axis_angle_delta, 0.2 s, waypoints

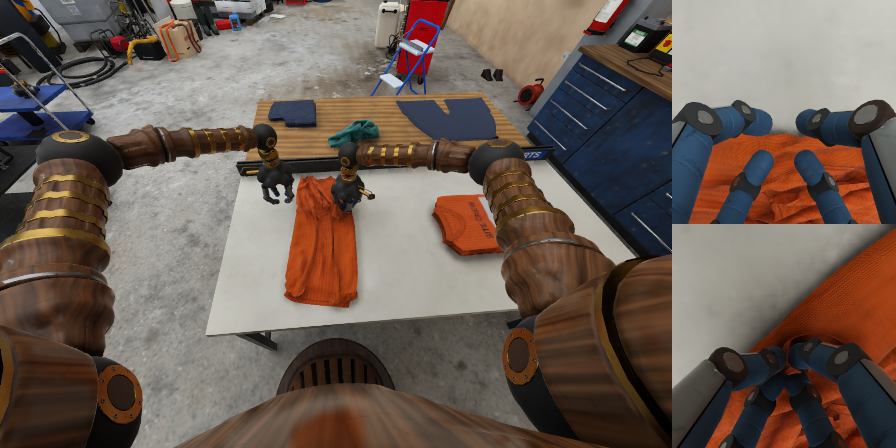R 735 -108 39, 0 0 -100, -3 100 0, 0, tips 0 -10 180, 14 1 180, -1 10 182, -13 3 180. L 765 167 102, 0 0 -100, 69 73 0, 36, tips 0 28 179, 27 0 179, 0 -28 179, -27 0 179. Base. Head -5 55. Camera 111 -6 815, 57 -5 -82, -9 -100 0

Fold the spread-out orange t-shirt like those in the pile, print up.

right position: 0.0 0.0 0.0; gripper: 0.0; thumb: 0.0 3.3 -2.4; index: -4.6 -0.2 -3.7; middle: 0.1 -4.6 -4.2; ring: 4.5 -0.4 -3.8
left position: 0.0 -0.1 0.0; gripper: 3.6; thumb: 0.0 0.0 0.0; index: 0.0 0.0 0.0; middle: 0.0 0.0 0.0; ring: 0.0 0.0 0.0
base: 0.0 0.0 0.0
head: -0.1 0.1
